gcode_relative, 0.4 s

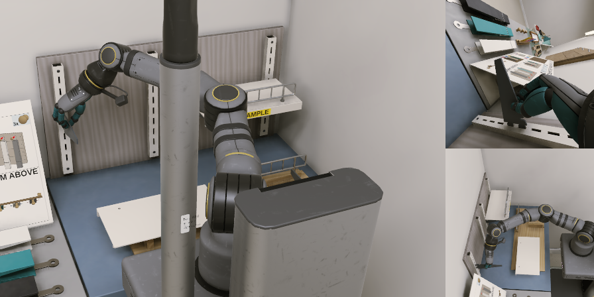R 622 183 989, 39 6 -92, -13 99 1, 0, tips 13 33 104, 17 45 104, 4 44 105. Base. Camera -758 430 1775, 77 -37 -53, -41 -91 4

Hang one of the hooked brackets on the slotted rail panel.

G91 G1 X1.5 Y-0.6 Z0.1
